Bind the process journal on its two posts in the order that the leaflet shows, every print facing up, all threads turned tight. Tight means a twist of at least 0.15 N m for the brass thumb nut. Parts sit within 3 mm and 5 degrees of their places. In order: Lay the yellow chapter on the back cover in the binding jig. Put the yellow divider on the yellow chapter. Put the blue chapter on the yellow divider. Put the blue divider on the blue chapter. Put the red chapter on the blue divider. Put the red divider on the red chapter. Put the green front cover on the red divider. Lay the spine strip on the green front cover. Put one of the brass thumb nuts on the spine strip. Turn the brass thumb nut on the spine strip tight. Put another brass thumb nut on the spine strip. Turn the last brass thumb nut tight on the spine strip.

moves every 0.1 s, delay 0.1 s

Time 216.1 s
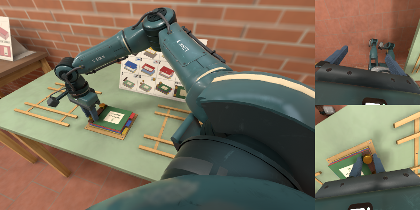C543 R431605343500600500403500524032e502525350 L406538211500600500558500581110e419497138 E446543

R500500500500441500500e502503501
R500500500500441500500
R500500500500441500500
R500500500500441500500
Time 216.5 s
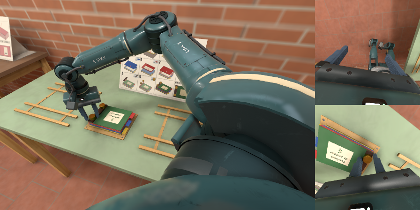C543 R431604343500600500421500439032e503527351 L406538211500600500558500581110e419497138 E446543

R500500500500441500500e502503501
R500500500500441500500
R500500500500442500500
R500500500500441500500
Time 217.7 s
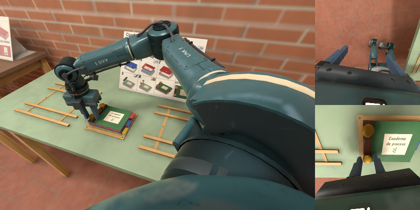C543 R432604343500600500598500518032e504531352 L406538211500600500558500581110e419497138 E446543

R499500500500441500500
R500500500500441500500
R501500500500441500500
R500500500500447500500
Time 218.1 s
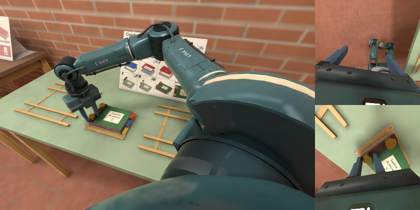C543 R431604343500600500548500588032e504533352 L406538211500600500558500581110e419497138 E446543

R500500500500456500500e500500500
R500500500500470500485
R500500500500487500500
hold
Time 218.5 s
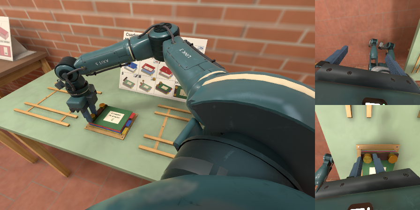C543 R431604343500600500504500600024e504533352 L406538211500600500558500581110e419497138 E446543

R500500500500500500500
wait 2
R500500500500508500490
R500500500500522500500
R500500500500537500500
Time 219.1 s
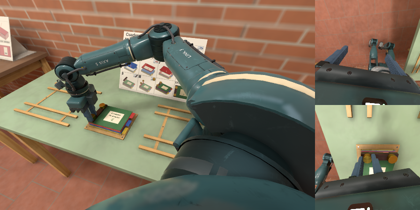C543 R431604343500600500513500599023e504533352 L406538211500600500558500581110e419497138 E446543

R500500500500550500500e497496499
R500500500500557500500
R500501500500559500500
R500501500500558500500
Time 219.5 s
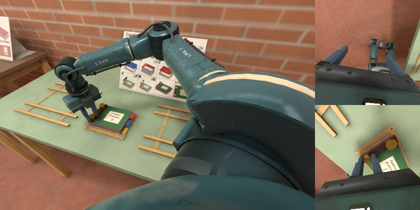C543 R431604343500600500578500563023e504532352 L406538211500600500558500581110e419497138 E446543

R500501501500559500500
R500501501500559500500e499494499
R500501501500559500500
R500501501500559500500
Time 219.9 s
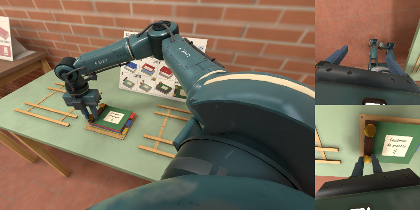C543 R431604343500600500598500480023e504531352 L406538211500600500558500581110e419497138 E446543

R500501501501559500500
R501501500501559500500
R501501500500559500500
R501501500500560500500e499495499
